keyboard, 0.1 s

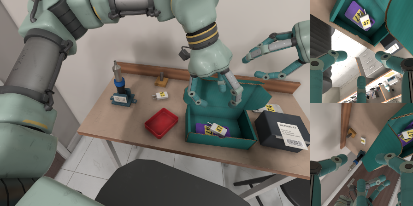R 278 217 366, -57 70 43, -30 31 -90, 60, tips 0 -37 146, 33 19 146, -33 19 147. L 165 267 273, 43 89 -18, 48 -6 87, 60, tips 0 38 147, 33 -19 147, -33 -19 147. Base. Camera 1309, 0 73 69, 100 0 0

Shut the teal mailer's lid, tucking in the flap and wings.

R> d5 f3 w3 k3 q3 l1 x1 L> a5 r7 w20 k2 j2 x1
